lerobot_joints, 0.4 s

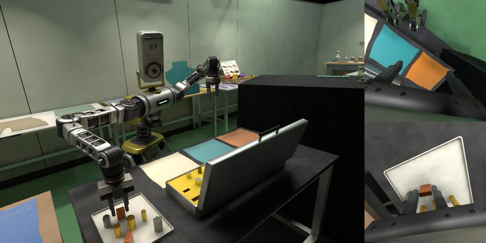R joints 68 97 -78 93 92 -80 27, 315 -560 42, -1 0 -100, 52 85 0, 35. L joints 154 67 -119 121 126 -105 52, 299 280 282, 0 0 -100, 0 100 0, 110. Torso joints 358. Base. Camera 855 -954 557, -52 80 -31, 85 53 -6
{"right_j1.pos": 67.5, "right_j2.pos": 97.1, "right_j3.pos": -78.0, "right_j4.pos": 92.9, "right_j5.pos": 92.2, "right_j6.pos": -80.2, "right_j7.pos": 27.2, "right_grip.pos": 32, "left_j1.pos": 153.8, "left_j2.pos": 66.7, "left_j3.pos": -119.2, "left_j4.pos": 120.8, "left_j5.pos": 125.5, "left_j6.pos": -104.5, "left_j7.pos": 52.4, "left_grip.pos": 100, "t1.pos": 357.8, "forward.pos": 0.0, "left.pos": 0.0, "turn_left.pos": 0.0}

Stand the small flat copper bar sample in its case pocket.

{"right_j1.pos": 67.1, "right_j2.pos": 96.9, "right_j3.pos": -78.5, "right_j4.pos": 93.0, "right_j5.pos": 92.1, "right_j6.pos": -79.1, "right_j7.pos": 27.5, "right_grip.pos": 32, "left_j1.pos": 153.7, "left_j2.pos": 66.7, "left_j3.pos": -119.2, "left_j4.pos": 120.8, "left_j5.pos": 125.5, "left_j6.pos": -104.5, "left_j7.pos": 52.4, "left_grip.pos": 100, "t1.pos": 357.8, "forward.pos": 0.0, "left.pos": 0.0, "turn_left.pos": 0.0}
